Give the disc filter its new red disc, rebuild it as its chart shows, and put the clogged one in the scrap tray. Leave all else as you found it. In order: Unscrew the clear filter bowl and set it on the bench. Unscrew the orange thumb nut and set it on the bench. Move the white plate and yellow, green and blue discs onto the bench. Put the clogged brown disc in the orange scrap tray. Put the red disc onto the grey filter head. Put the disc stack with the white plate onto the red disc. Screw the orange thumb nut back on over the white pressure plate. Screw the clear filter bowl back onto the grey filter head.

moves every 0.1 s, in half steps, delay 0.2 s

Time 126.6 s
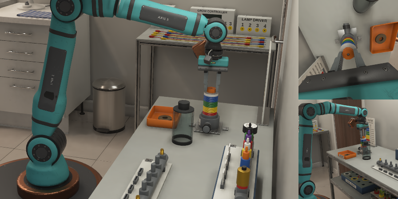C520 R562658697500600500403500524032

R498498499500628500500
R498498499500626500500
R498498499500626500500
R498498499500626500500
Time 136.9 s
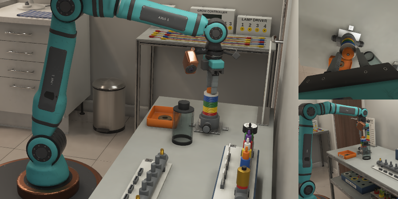C520 R562659697500600500528500404046

R497498501500368500500
R498496499501366498500
R498498499501366498500
R496496498501366498500
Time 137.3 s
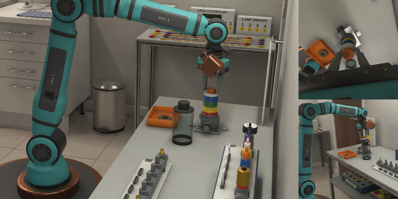C520 R562659697499600500589501454046

R496498498499368497500
R498496499499368497500
R498498499500368500500
R498498499500368500500
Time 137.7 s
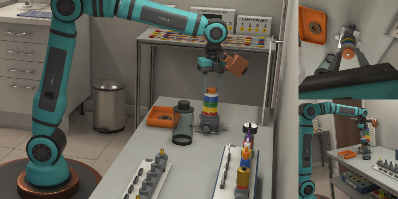C520 R562659697500600500594500535046

R498498499500368500500
R498496499501368498500
R498496499501368498500
R498498499500368500500
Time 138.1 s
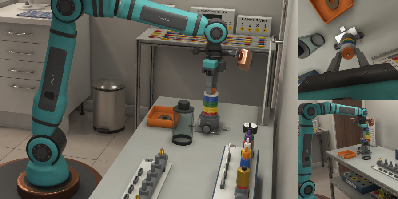C520 R562659697500600499537501593046

R498498499500368500500
R498498499500366500500
R496496498502366501500
R496496498502368501500
